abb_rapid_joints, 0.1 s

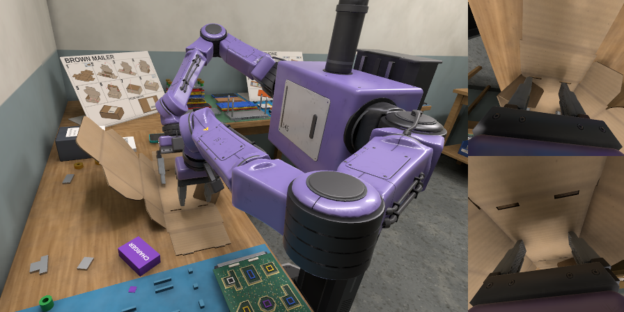R joints 127 52 36 123 -45 -45 -40, 410 -133 20, -2 47 -88, -100 -4 0, 86. L joints 90 35 86 118 -67 -84 19, 392 4 43, 1 -26 -96, 100 3 0, 54. Torso joints 655. Base. Camera 503 573 455, -31 -84 -45, -95 31 6
T_ROB_R: MoveAbsJ [127.2,52.2,36.3,122.9,-45.2,-44.8,-39.7], vmax, fine, tool0;
T_ROB_R: g_MoveTo 85.6;
T_ROB_L: MoveAbsJ [89.6,34.6,85.8,118.0,-66.6,-84.4,19.4], vmax, fine, tool0;
T_ROB_L: g_MoveTo 54.4;
Set_torso [655.0];
Set_base [0.0,0.0,0.0];

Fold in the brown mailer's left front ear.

T_ROB_R: MoveAbsJ [126.0,51.5,35.9,122.6,-46.5,-43.4,-40.0], vmax, fine, tool0;
T_ROB_R: g_MoveTo 85.4;
T_ROB_L: MoveAbsJ [88.3,33.3,86.0,116.1,-67.7,-84.5,19.0], vmax, fine, tool0;
T_ROB_L: g_MoveTo 54.3;
Set_torso [654.1];
Set_base [-0.1,0.0,0.0];
